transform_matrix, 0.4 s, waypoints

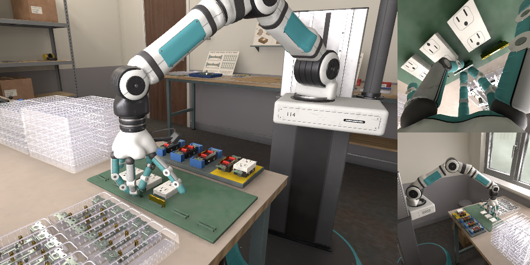R 621 -333 778, 0 0 -100, 99 -17 0, 16, tips 0 -12 147, 112 -37 129, 10 15 147, -11 15 147, -112 -37 129. Base. Camera 1071 61 1103, -85 -43 -30, -45 89 0
matrix: 0.168 0.986 -0.003 0.621 0.986 -0.168 0.000 -0.333 0.000 -0.003 -1.000 0.778; gripper: 0.016; thumb: 0.000 -0.012 0.147; index: 0.112 -0.037 0.129; middle: 0.010 0.015 0.147; ring: -0.011 0.015 0.147; little: -0.112 -0.037 0.129
base: 0.000 0.000 0.000

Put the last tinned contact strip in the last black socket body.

matrix: 0.168 0.986 -0.002 0.621 0.986 -0.168 0.000 -0.333 0.000 -0.002 -1.000 0.776; gripper: 0.005; thumb: 0.000 -0.004 0.145; index: 0.111 -0.036 0.130; middle: 0.008 0.011 0.147; ring: -0.008 0.011 0.147
